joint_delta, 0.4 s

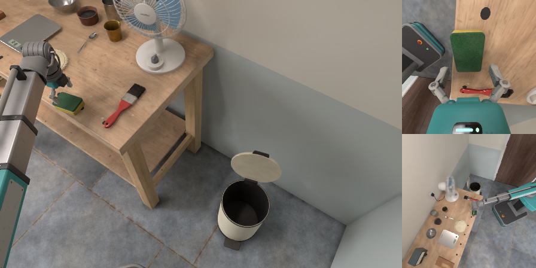R joints 8 116 137 0 -90 -67, 776 -98 949, 0 0 -100, 86 -51 0, 70. Torso joints 644. Camera 25 -440 1769, 51 -11 -85, -20 -98 1

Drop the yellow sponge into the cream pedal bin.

T489
